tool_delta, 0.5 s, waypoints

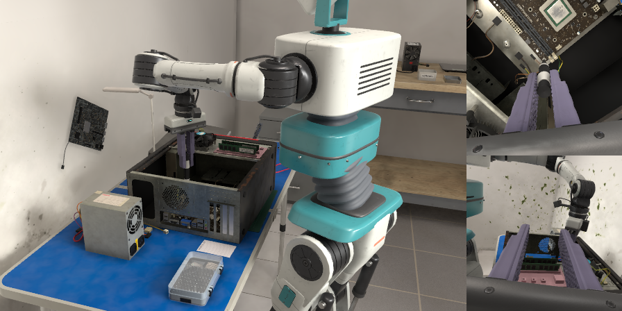R 122 386 1602, -49 -1 -87, -87 0 49, 42. L -146 587 1380, 0 100 0, -78 0 -62, 17. Base. Camera 739, 0 38 93, 100 -1 0

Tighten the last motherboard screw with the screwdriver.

R501500499500499500500 L501501500500500520483 B500500500
